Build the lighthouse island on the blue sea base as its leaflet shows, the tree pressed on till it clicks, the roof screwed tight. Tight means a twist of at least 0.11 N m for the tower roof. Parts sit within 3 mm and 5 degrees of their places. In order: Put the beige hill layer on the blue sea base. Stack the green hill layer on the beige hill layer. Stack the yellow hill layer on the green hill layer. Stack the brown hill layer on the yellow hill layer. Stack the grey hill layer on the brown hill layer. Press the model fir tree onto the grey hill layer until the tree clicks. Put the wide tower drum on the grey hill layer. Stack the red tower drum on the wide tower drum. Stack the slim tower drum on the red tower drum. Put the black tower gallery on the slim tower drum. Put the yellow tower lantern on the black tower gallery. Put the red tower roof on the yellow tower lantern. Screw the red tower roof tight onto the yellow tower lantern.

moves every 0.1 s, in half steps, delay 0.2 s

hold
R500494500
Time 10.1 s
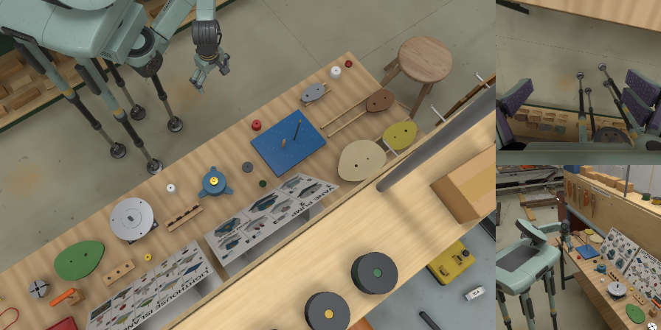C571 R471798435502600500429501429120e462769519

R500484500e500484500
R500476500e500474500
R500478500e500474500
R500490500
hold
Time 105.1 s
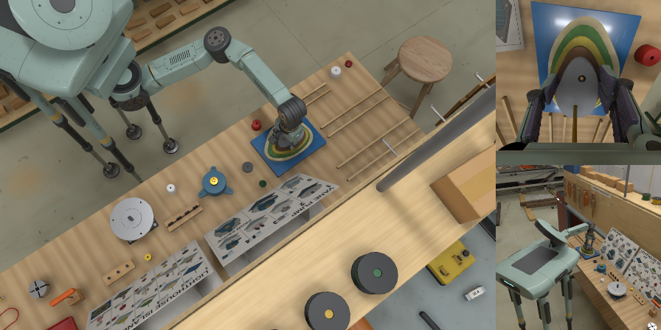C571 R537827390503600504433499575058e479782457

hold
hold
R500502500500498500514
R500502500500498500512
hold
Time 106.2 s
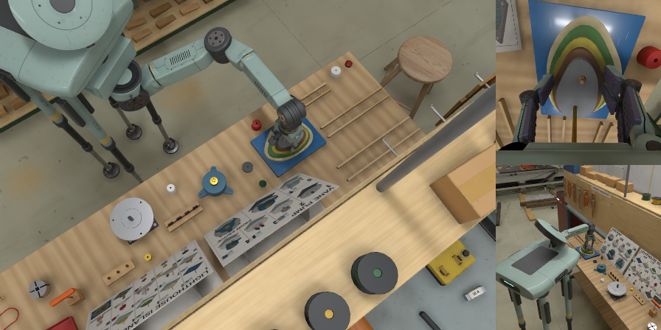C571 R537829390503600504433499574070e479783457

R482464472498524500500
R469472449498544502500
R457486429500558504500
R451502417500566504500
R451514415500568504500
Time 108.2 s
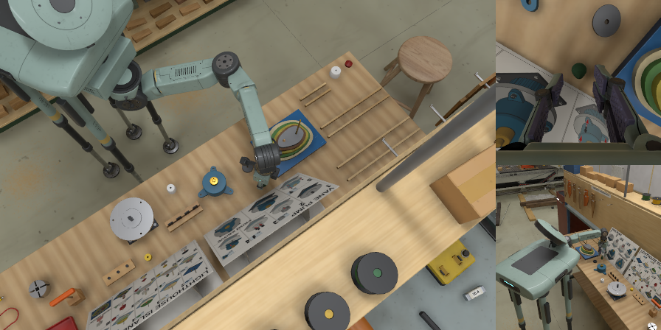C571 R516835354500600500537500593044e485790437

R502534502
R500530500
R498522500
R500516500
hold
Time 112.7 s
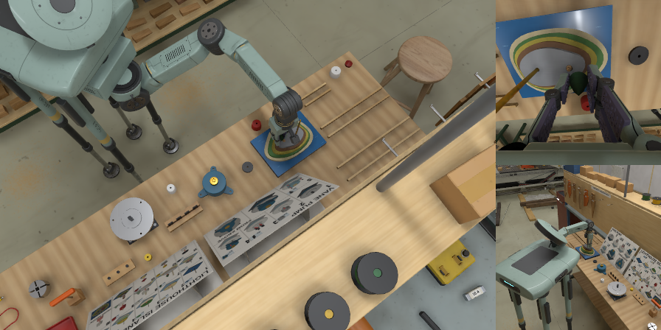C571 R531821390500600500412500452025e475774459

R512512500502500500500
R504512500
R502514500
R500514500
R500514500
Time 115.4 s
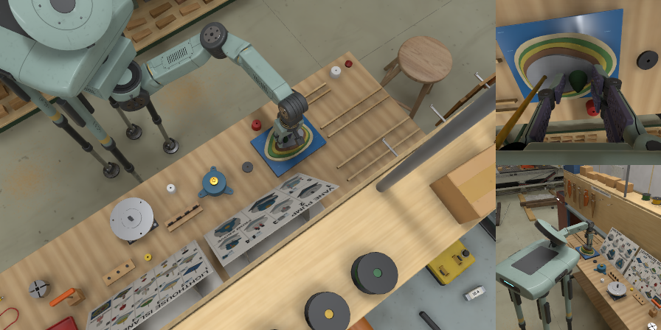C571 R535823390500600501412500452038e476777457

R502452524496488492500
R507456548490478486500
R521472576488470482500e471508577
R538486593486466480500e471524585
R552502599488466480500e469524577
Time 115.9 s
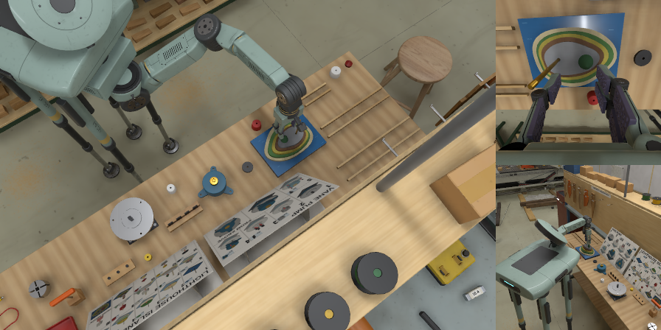C571 R536811396507600497418504443055e472771461

R556508597488468480500
R558510597488470480500
R560514595490472480500
R562518595490472482500
R564520593490472482500
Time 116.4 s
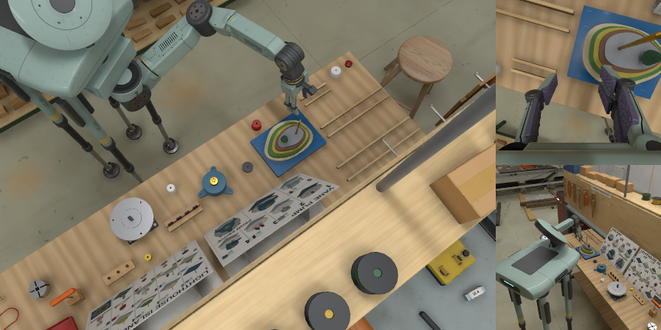C571 R549812422526596490439509421061e464776479

R564522591490470482500
R564524589490472480500
R564528589490472480500
R563530587490472482500
R565534585490472482500
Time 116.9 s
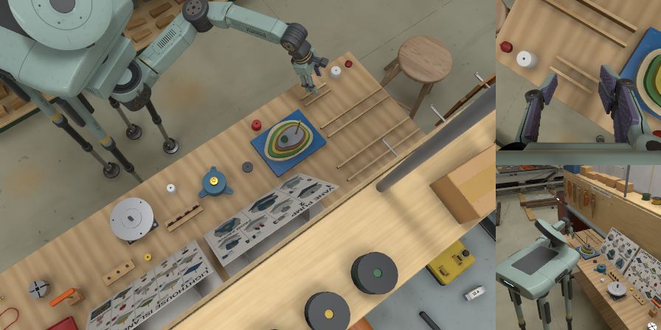C571 R565818446544589490463508408061e459783489

R565538583490472480500
R563542575490472480500
R557542563490472482500
R543536539492478486500
R526528520496486490500
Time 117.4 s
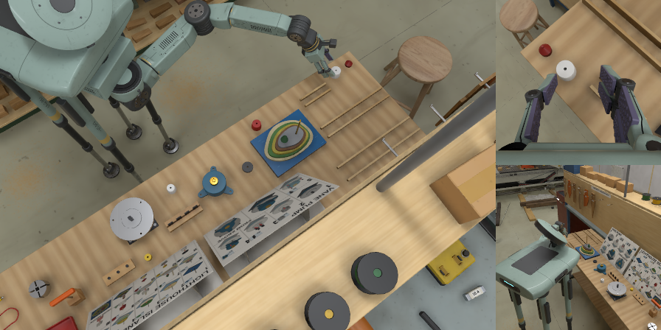C571 R583828469560580496491502400061e459794493

R512516506498494494500
R504506502500498496500
hold
hold
R506510498
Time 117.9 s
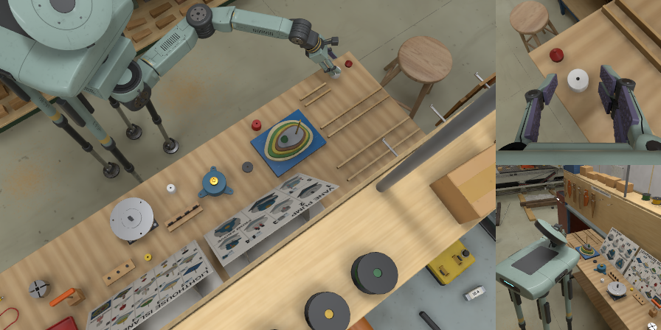C571 R586832472564577498497500400061e460797493

R510524500
R514536500
R514538500502498500500
R512536498
R510530500
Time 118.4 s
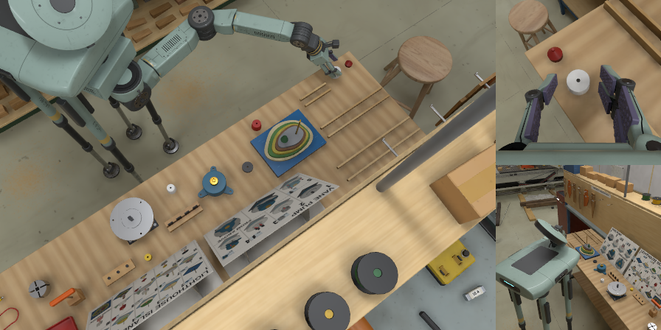C571 R589837472564577498497500400061e461799492

R508522500
R506516500
hold
hold
R500500500
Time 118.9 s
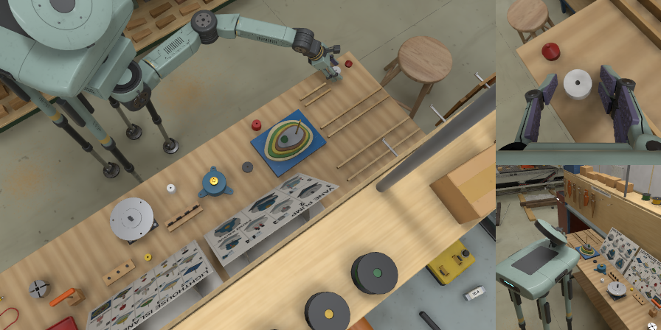C571 R591844472564577500498501400061e463803490

R500500500500500500471
hold
hold
hold
hold
hold
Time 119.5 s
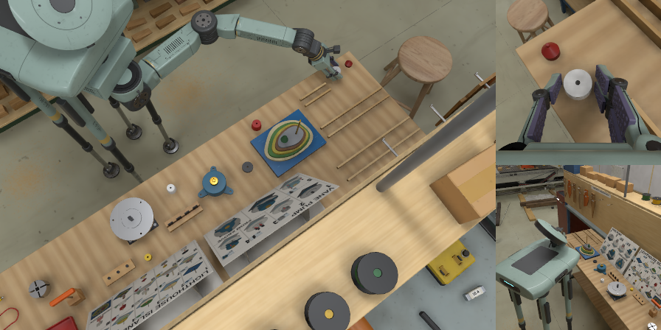C571 R591844472564577500498501400044e463803490

hold
hold
hold
hold
R498486500
R494470500
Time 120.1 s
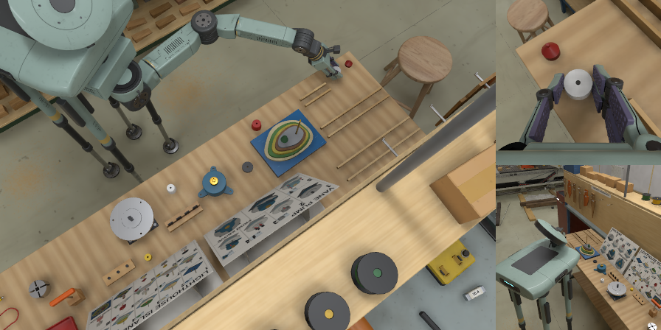C571 R591844472564577500498501400041e463803490

R488456494
R480450486
R465438471500498500500
R451430459500494500500
R439424449500494500500
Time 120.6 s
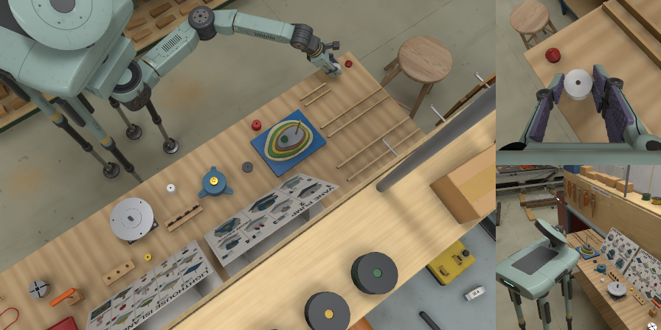C571 R586833469565576500499501400041e460797492

R435426443500494502500
R435430441500494502500
R433432437500494502500
R433434435498494502500
R433438433498494502500e488470496
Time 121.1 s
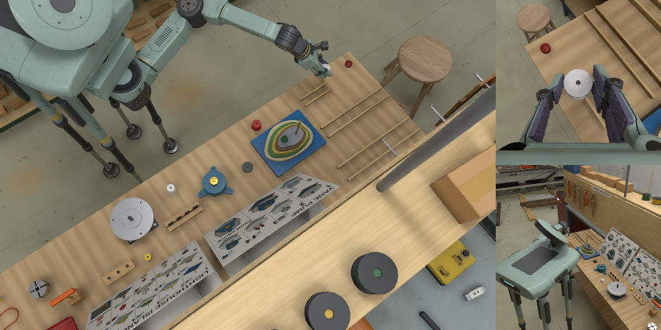C571 R572816456565576504504501400041e454785495

R433440433500494502500e498484494
R433442429500494502500e508492490
R435444425500494500500e516494484
R435450423500492500500e528504478
R443460423500492502500e529494469
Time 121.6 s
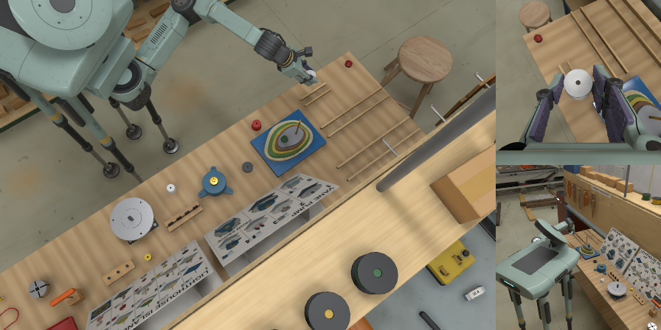C571 R555800438564576507509501400041e451777494

R453470427500494502500
R467482439500494500500
R481496458
R494504478
hold
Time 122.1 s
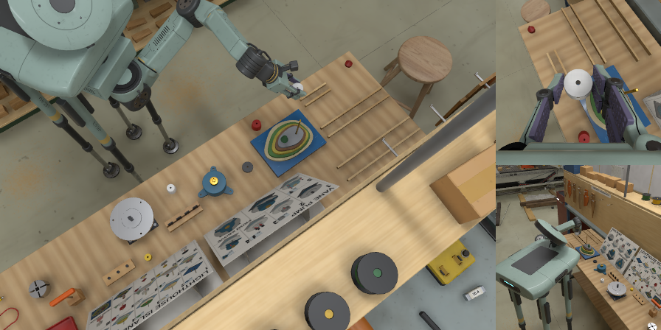C571 R542792421564576511515501401041e456774487

hold
hold
R502500486
R505500470e526510478
R507500452e543522463
R509502442
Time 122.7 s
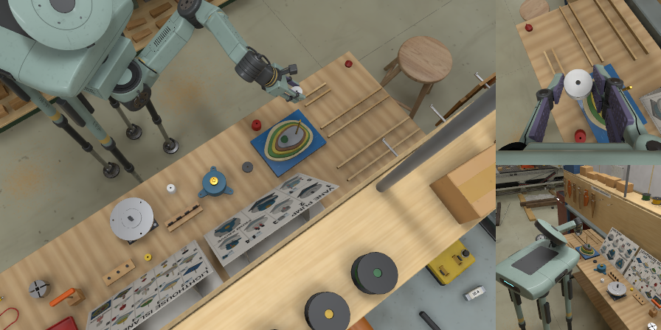C571 R542792418564576510515501401041e458773485

R509502438502500500500
R509500436
R507500442
R505502450
R503506468
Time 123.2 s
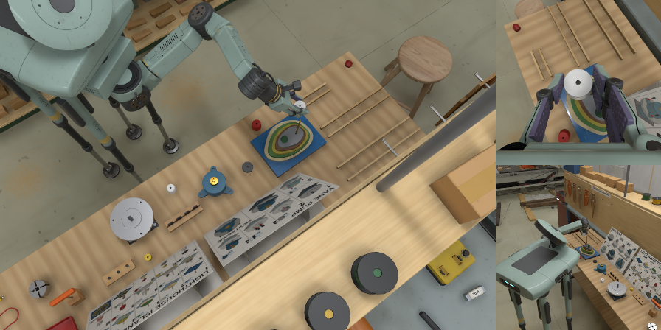C571 R545792402563577511515502401041e468774471

R502510486
R502512498
R500514500
R500514500
R500512500
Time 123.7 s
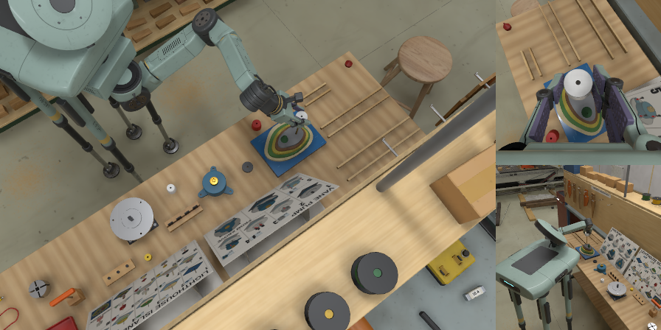C571 R546794397564576511515502401041e470774468

R500512500
R500510500
R500506500
hold
hold
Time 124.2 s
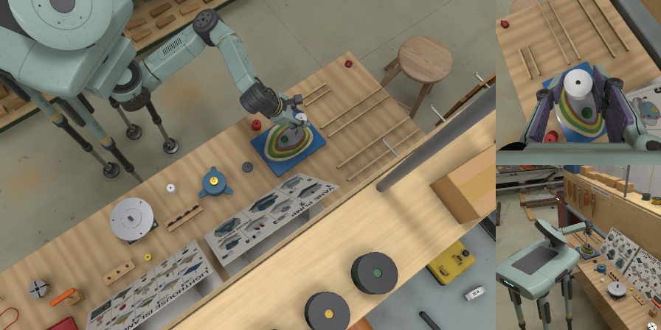C571 R546797397564576511515502401041e471775469

R500512500
R500528500
R500548500
R500562500
R498572500
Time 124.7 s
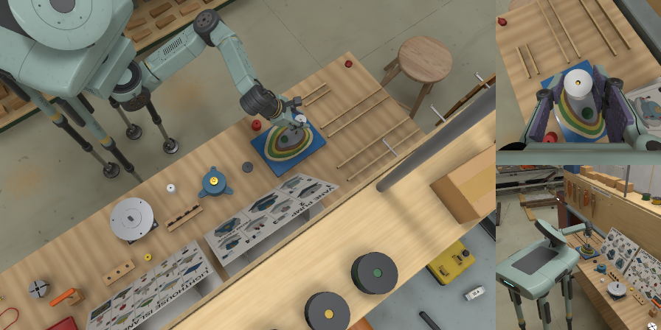C571 R546801397564576511515502401041e471777470

R500570500
R500568500
R500558500
R498542500
R498524500
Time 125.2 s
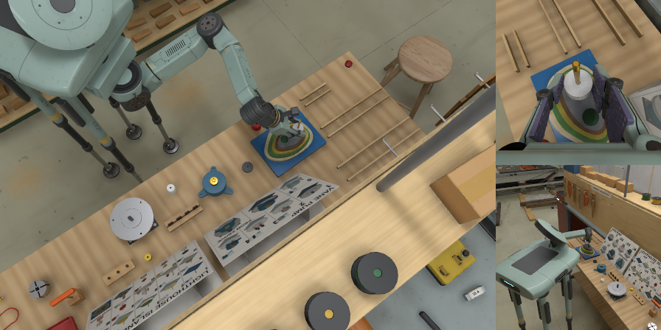C571 R546819397564576511515502401041e472784472

hold
hold
hold
R500500500500500502515
R500500500500500500512
R500500500500500500500
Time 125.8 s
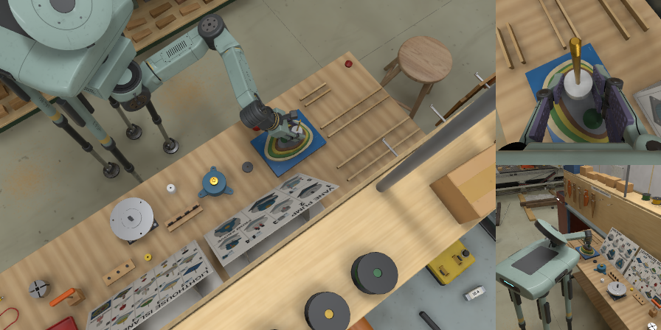C571 R546824397564576511515502401041e473787473

hold
hold
hold
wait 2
R494488500
R488474498500500500503
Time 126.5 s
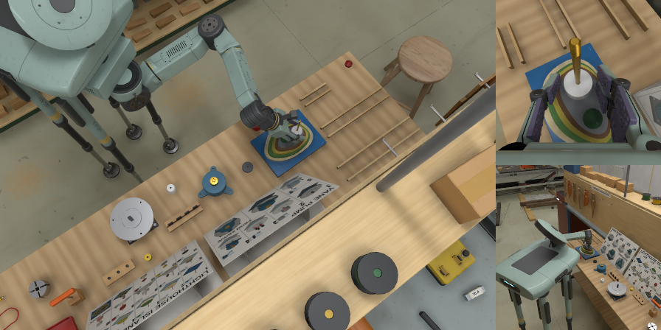C571 R546824397563577511515502401053e473787473

R482460498500502500500
R478452500500506500500
R468446509500518500500
R454448521500532500500
R437470537498542502500e445526585
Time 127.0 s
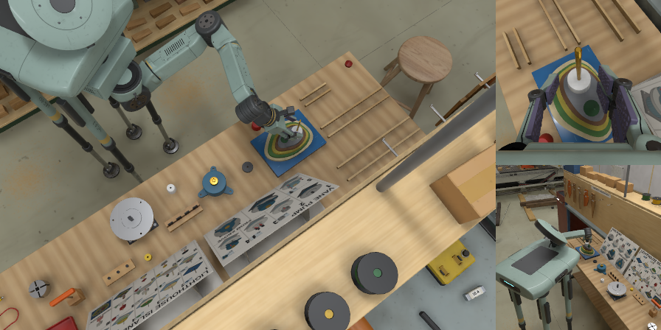C571 R541815397564576509512502401056e471783474

R425498545498546502500
R419522549500548502500
R417538551500550500500
R423550549498548500500
R427562547498548502500
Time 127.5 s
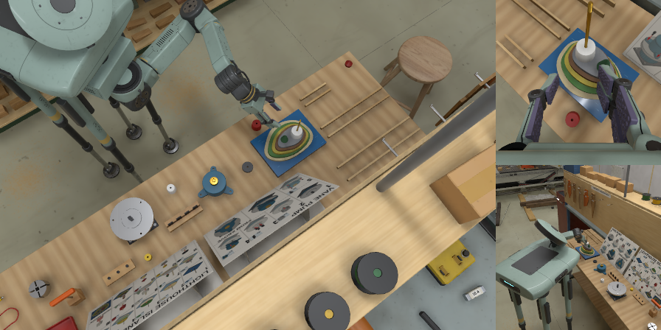C571 R524812406562577484474501403056e456791494

R437568537500546502500
R450568527500542502500
R472556512500530502500
R490540504500520502500
R498522498
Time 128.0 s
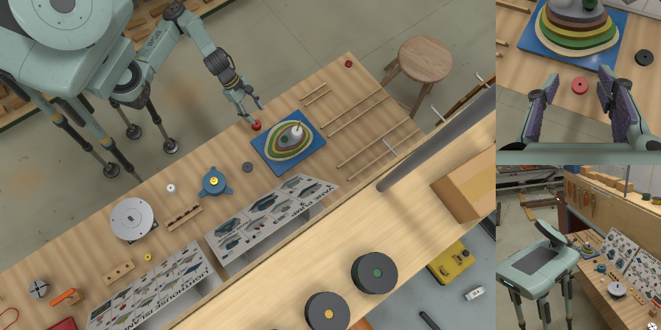C571 R507828416551577461439501421056e435815511

hold
hold
hold
R502512498
R506524496
R508536494
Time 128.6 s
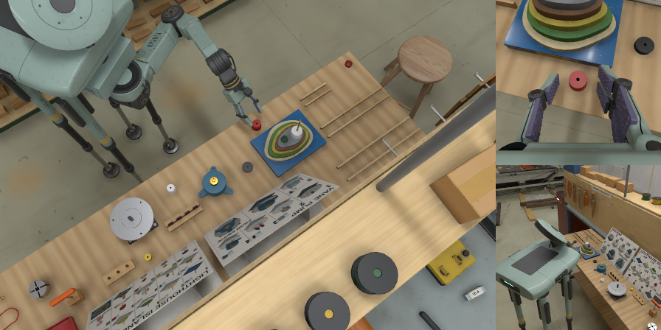C571 R507832416548577458434500425056e432821511

R510538492
R510536492
R508532492
R506524494
R504516496
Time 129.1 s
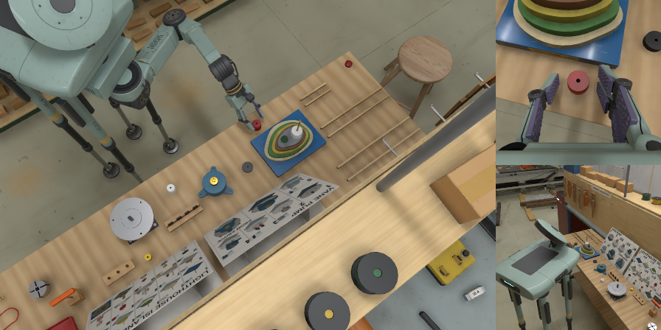C571 R509840414548577458434500425056e433825510

hold
R500502500
hold
R500500500500500500470
R500500500
hold
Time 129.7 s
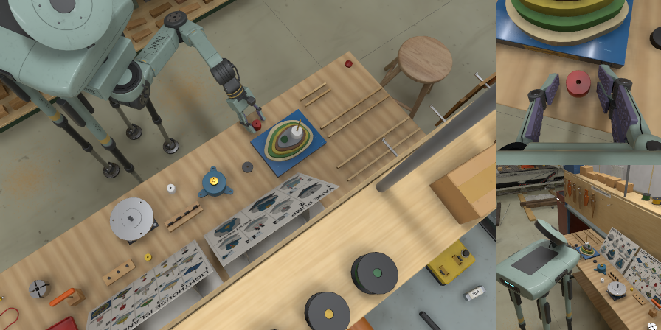C571 R510844414548577458434500425056e433827510

hold
hold
hold
hold
hold
hold
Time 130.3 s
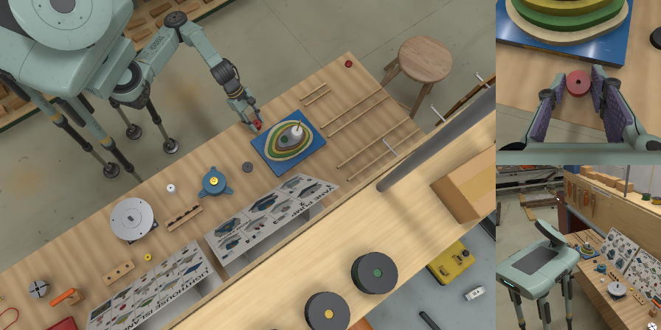C571 R510844414548577458434500425036e433827510

hold
hold
hold
R498488502
R498474502
R498460502500498500500
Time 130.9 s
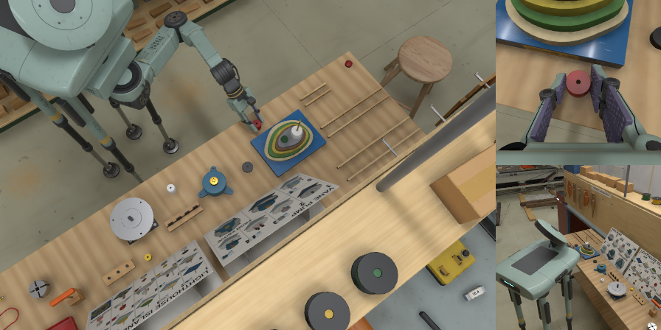C571 R510844414548577458434500425035e433827510

R504450500500494500500
R512434496500486500500
R522420490500480500500
R530408485500474500500
R534406481500470500500
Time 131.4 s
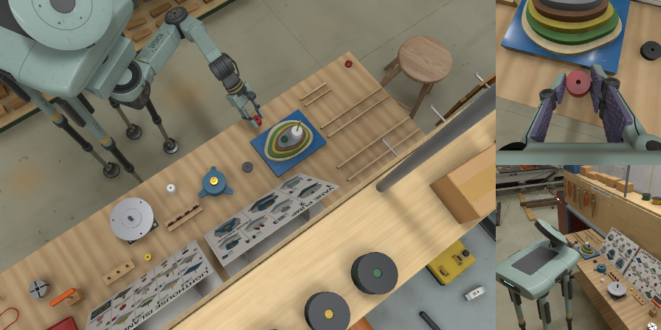C571 R511833414550577460438500422035e436819510

R538406479500468500500
R542406475500468498500
R546410473500468498500
R550414471500468498500
R554430471500474498500
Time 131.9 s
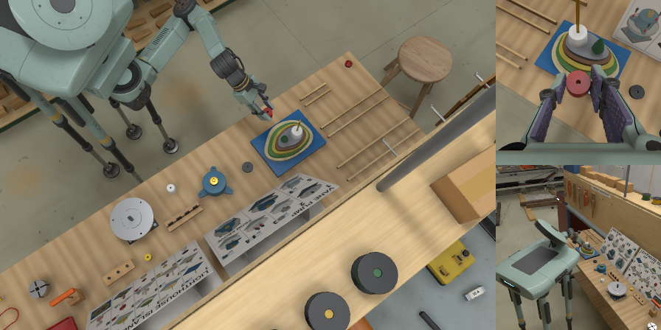C571 R520809409558577475460500408035e450796501

R556444471500480498500
R546470477500488500500
R532490483
R518502494
hold
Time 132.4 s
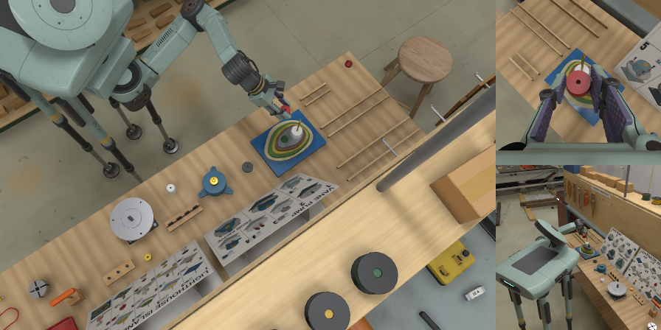C571 R533792401562578488481500402035e461778485

hold
hold
R514500494
R530500487500500498500
R544502481
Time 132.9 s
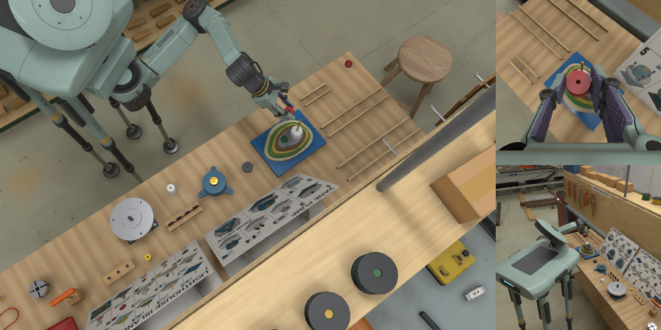C571 R535792401562577488480500402035e461779485

R548504481
R536506485
R520508492
R506512498
R502512500
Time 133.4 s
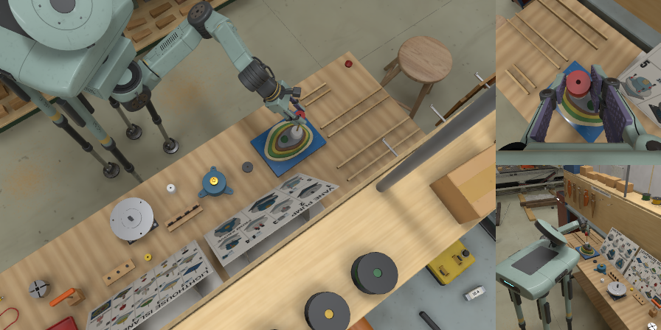C571 R545793397563577488480500402035e466779479

R500514500
R500514500
R498512500
R500510500
R500506500
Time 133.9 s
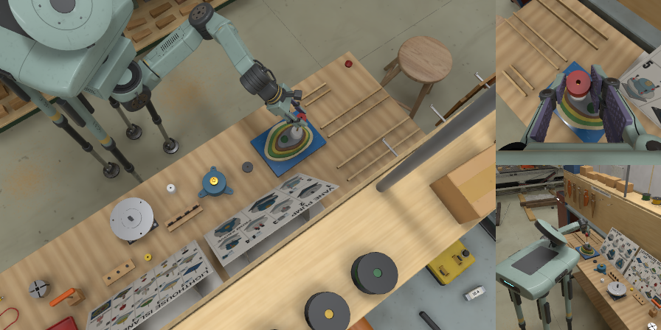C571 R545796397563577488480500402035e466780479

hold
hold
R500508500
R500520500502500500500e504512502
R500536500e506524506
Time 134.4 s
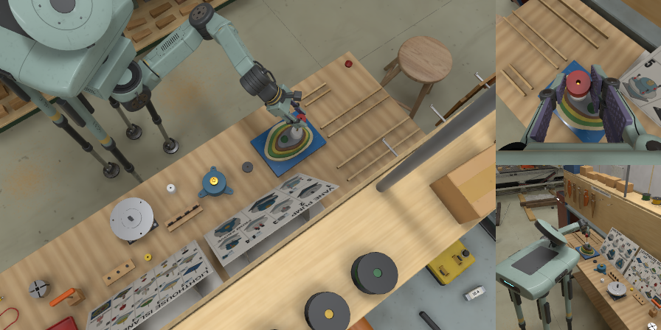C571 R545798397563577488480500402035e466781480

R500548500e504528510
R500554500e500526512
R498556500
R498548500
R500540500
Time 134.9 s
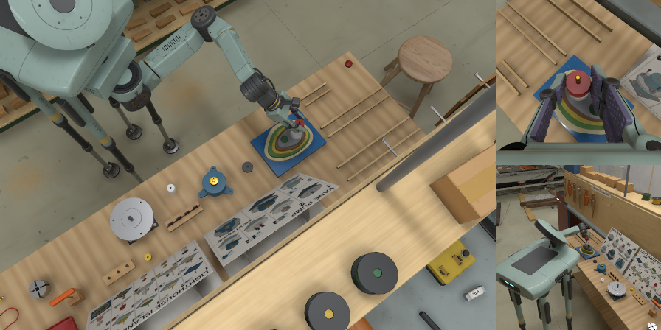C571 R545809397563577488481501402035e467786481

R500528500
R500516500
hold
R500502500
hold
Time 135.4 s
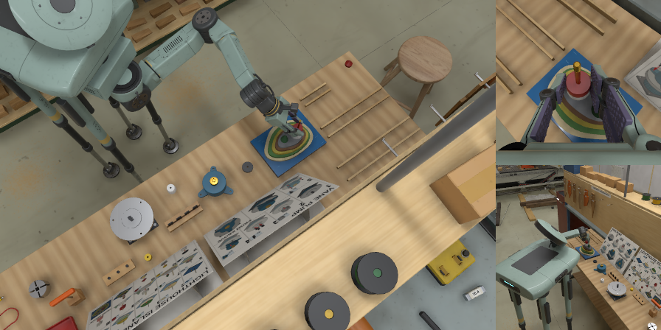C571 R545816397563577488481501402035e467790483

hold
R500502500500500500515
R500502500500500500512
hold
hold
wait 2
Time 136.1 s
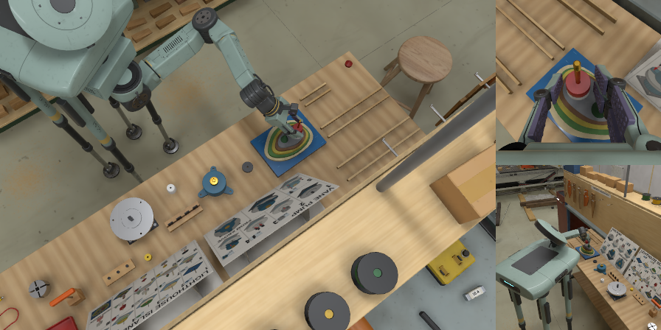C571 R545817397563577488481501402047e467791483

R494488500
R488474502500500500503
R482462504
R474462506
R456476509
R438496513
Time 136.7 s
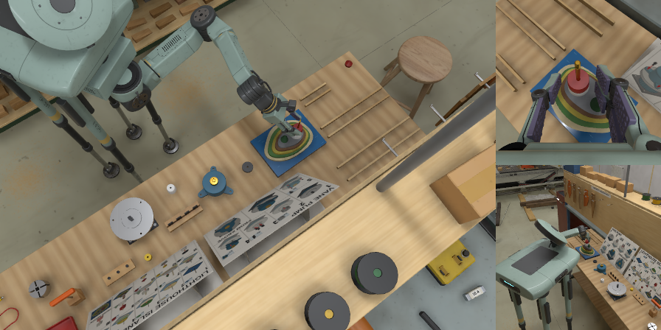C571 R542810398563576488481501402050e465787484

R428504517
R426506517
R440504513
R460502509
R482500504
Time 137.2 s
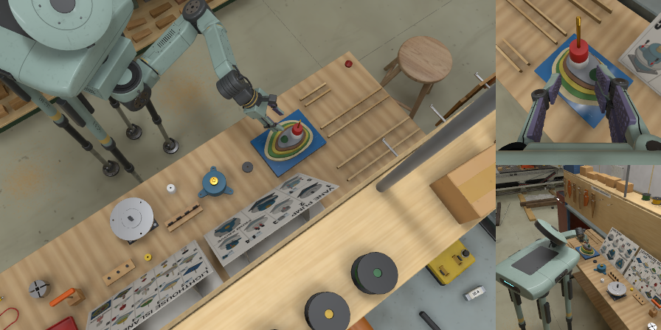C571 R526810401564576488480501402050e459787490

hold
R500500500
hold
B501501500
B504504504
B509511510
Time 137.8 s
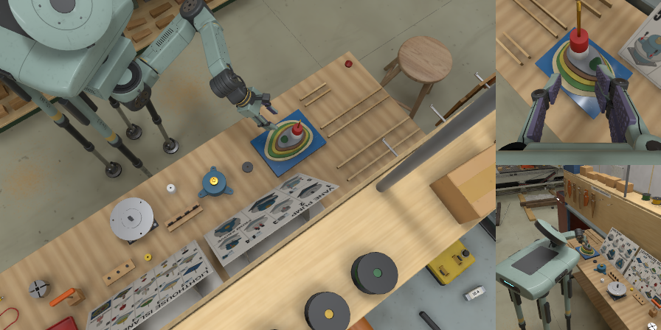C571 R523810402563577488481501402050e457786492

B515520518
B521528525
B525534530
B528538534
B530541537
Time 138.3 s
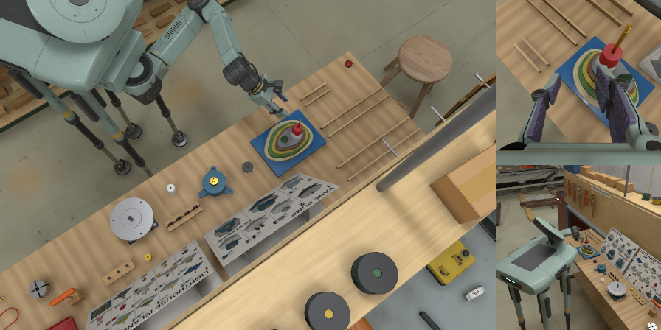C571 R535810417564577492486501401050e463786502

B531541538
B530540536
B528537533
B524532529
B520526524
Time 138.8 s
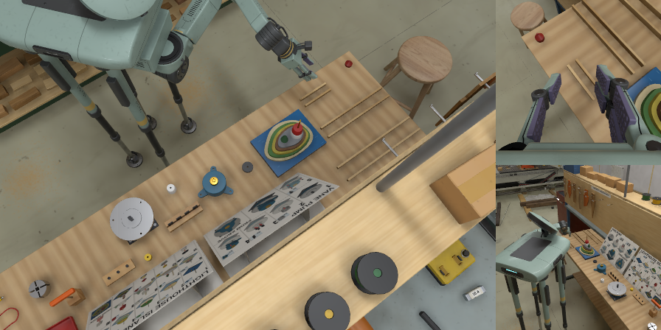C571 R562810459564577501500501400050e480786534

B514518517
B508510509
hold
hold
hold
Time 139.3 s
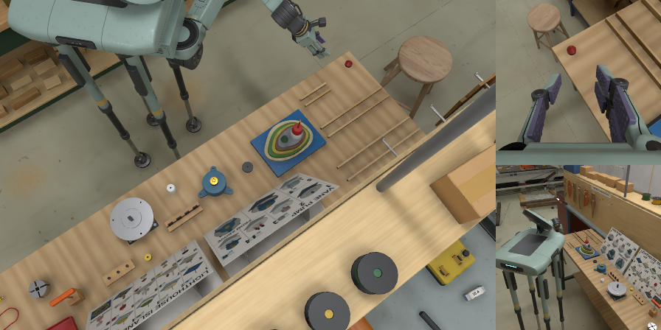C571 R571810476564577504505501400050e485787547

hold
hold
hold
R488502488
R474504472
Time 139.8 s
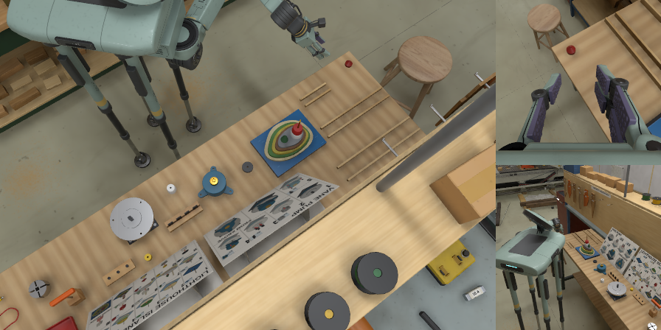C571 R571810475564577504505501400050e485786546

R453506451
R435508435
R423508425
R417508423
R415506423
